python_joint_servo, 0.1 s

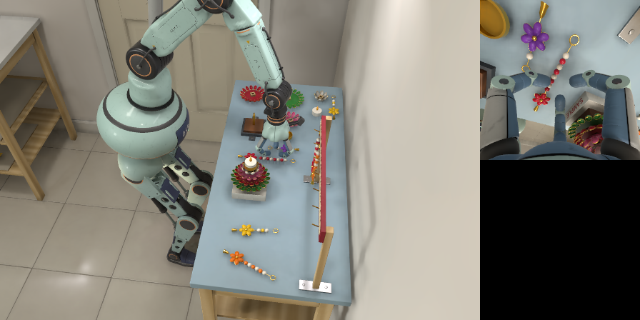R joints 12 30 116 3 25 73, 416 -98 47, 3 -1 -100, 3 -100 1, 33, tips 0 -25 133, 21 12 133, -21 12 132. Torso joints 273. Base. Camera 507 -1154 1145, -14 67 -73, 98 19 -1
arm.servo_j([0.215, 0.519, 2.026, 0.061, 0.431, 1.278])
arm.gripper.move(0.033)
arm.move_thumb(0.000, -0.025, 0.133)
arm.move_index(0.021, 0.012, 0.133)
arm.move_middle(-0.021, 0.012, 0.132)
torso.move(0.273)
base.move(0.000, 0.000, 0.000)

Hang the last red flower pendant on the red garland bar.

arm.servo_j([0.216, 0.541, 2.000, 0.077, 0.473, 1.234])
